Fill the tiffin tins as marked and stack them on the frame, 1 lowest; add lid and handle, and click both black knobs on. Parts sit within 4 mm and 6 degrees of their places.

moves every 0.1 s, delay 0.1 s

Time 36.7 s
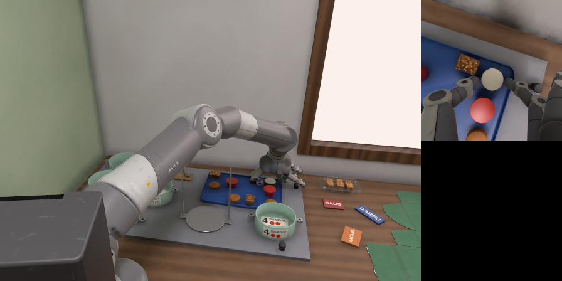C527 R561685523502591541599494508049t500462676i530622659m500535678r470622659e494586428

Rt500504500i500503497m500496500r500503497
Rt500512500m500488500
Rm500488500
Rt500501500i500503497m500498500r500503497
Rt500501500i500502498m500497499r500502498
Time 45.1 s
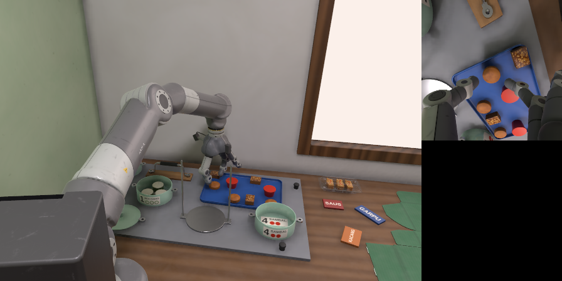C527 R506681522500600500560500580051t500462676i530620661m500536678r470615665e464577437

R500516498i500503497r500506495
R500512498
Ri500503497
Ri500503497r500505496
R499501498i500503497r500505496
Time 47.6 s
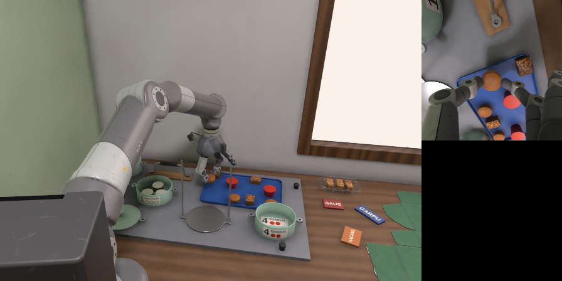C527 R496675523500600501558500581035t500470676i530617663m500529678r470621660e456570435

R437490509506500503500r500501499e468491500
R438491512505500503500
R438492515505500503500
R439492517506500503500r500499500
R440492519506500503500
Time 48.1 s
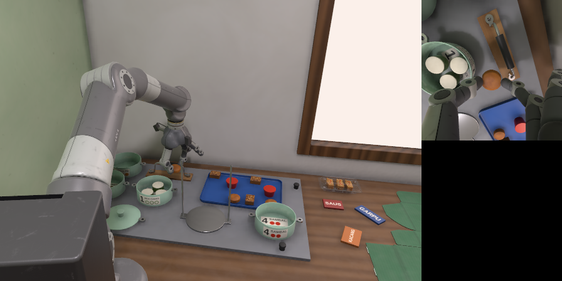C527 R462670530494599511558495581035t500470676i530617663m500529678r470622660e439562432

R441493521506501504500r500499501
R442494523506501503500
R443495525505500502500
R449505523
R460520519501500501500
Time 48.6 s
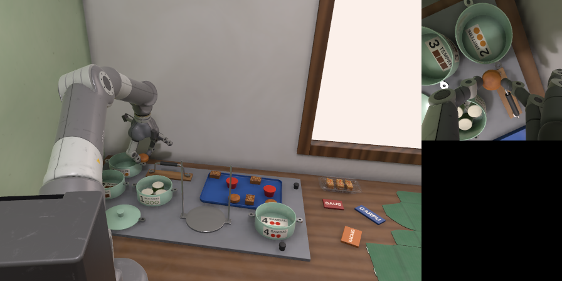C527 R427667544490598520559490580035t500470676i530617663m500529678r470620661e428570434

R476528511
R491528503i500503497
R500518498t500500499m500499500r500501499
R502507497t500497500i500507494m500502500r500502498
Rt500494500m500505500r500504496
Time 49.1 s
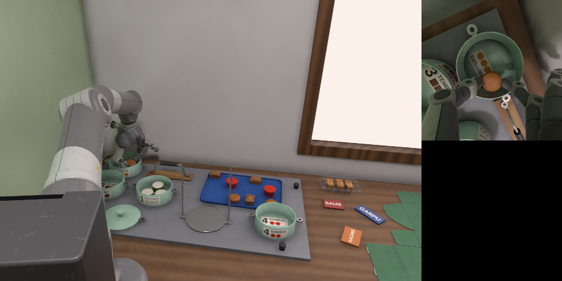C527 R420679547489597520559490580036t500470676i530616664m500529678r470621660e426580437

Rt500494500m500505500
R501500498t500495500m500504500
Ri500505496m500502500
Rt500499500
Ri500503497
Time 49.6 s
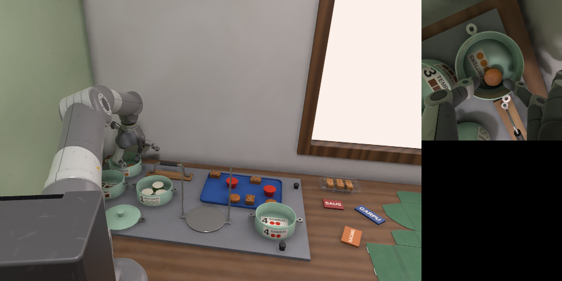C527 R420678547489597520559490580047t500464676i530623659m500534678r470624657e426580437

Ri500501499
hold
hold
R503487496500498500500t500498500m500502500
R508474493500495500500
R523472483499489499500m500501500
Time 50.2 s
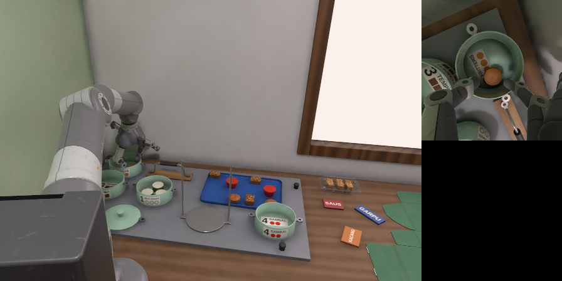C527 R421673547489597520556490582049t500463676i530625657m500535678r470624657e427576436

R538479474498483498500
R548484469497479498500e524483497
R553487466496477498500e527487496
R555491465497477498500
R556493466497477497500
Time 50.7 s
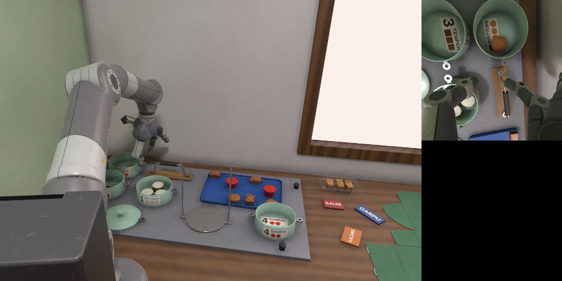C527 R447664531487598511521492597050t500462676i530625657m500536678r470624657e440559430

R557496467497477496500
R557499468497477497500
R558502470497477497500
R559505472498478496500
R558507474499478496500
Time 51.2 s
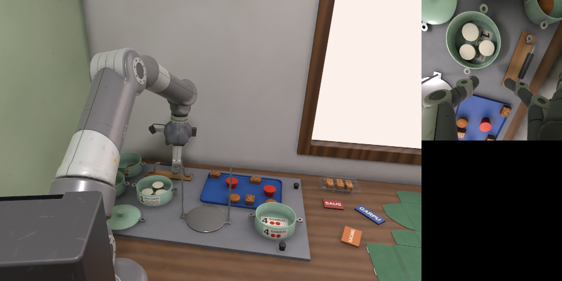C527 R479664516490599503476495597050t500462676i530625657m500536678r470624657e456553426

R558508475499477496500
R558511476499477496500
R558513477500478496500
R556514480500479496500
R552514484501480496500
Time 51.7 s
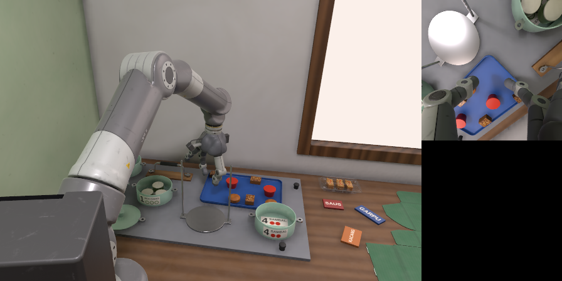C527 R509669505496600500441498581050t500462676i530625657m500536678r470624657e473555424

R540516488501485497500e519521506
R527515492501490498500
R513509495500495499500
hold
hold
